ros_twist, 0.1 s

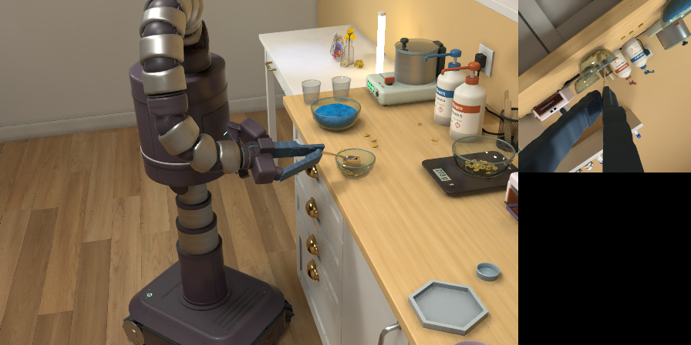R 554 -108 91, 57 80 -16, -69 58 43, 3. Camera 1256 -1299 831, -52 69 -50, 82 57 -5

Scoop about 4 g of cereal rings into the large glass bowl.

twist: {linear: {x: -0.018, y: -0.014, z: -0.030}, angular: {x: 0.65, y: 0.97, z: -0.65}}
gripper: {position: 0.000}
